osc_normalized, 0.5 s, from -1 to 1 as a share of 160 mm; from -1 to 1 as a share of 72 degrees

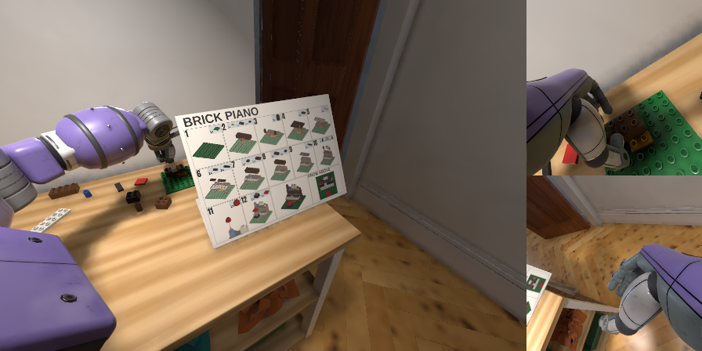R 508 -315 271, -14 81 -56, 86 -19 -48, 37, tips 15 21 124, 24 73 125, 6 72 125, -10 40 66. L 491 630 34, 1 -2 -100, -40 -92 1, 19, tips 17 -23 107, 17 -71 108, 6 -43 73, -10 -41 65. Base. Head 35 35. Camera 201 50 399, 67 47 -57, 57 -82 0

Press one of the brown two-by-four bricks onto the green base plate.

[0.000, 0.000, 0.000, 0.000, 0.000, 0.000, 0.23, 0.000, 0.000, 0.000, 0.000, 0.000, 0.000, 0.000, 0.000, 0.000, 0.000, 0.000, 0.000, 0.000, 0.000, 0.007, 0.000, 0.000, 0.000, 0.78, 0.005, -0.030, 0.000, 0.009, 0.056, 0.000, 0.000, -0.006, 0.010, 0.000, 0.000, 0.000, 0.000, 0.000, 0.000, 0.000, 0.000]
